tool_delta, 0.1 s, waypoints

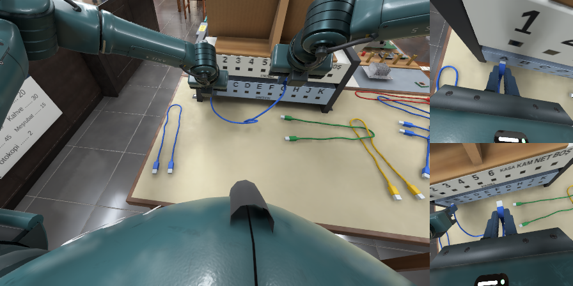R 182 274 421, 9 80 59, 99 -1 -14, 13. L -10 390 530, 8 82 57, 99 0 -14, 13. Base. Head 8 52. Camera 466, 0 79 62, 100 0 0

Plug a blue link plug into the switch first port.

R500501500500500501487 L511500508500501500487 B500500500 E499498
